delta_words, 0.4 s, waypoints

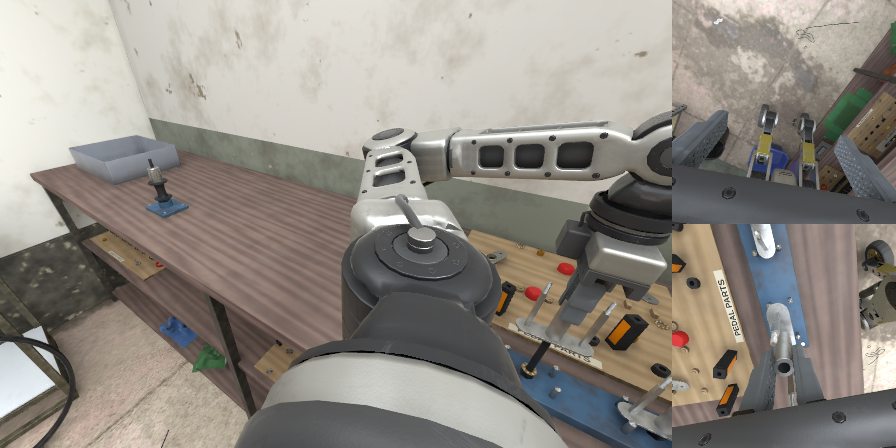R 309 278 245, 1 100 0, -55 0 -84, 18. L -426 97 -83, 0 100 0, 27 0 96, 110. Base. Head -74 32. Camera 455, 0 52 85, 100 0 0

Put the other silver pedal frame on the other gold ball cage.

R down 18 tipaway 0 close 8 L right 0 B500500500 E501500
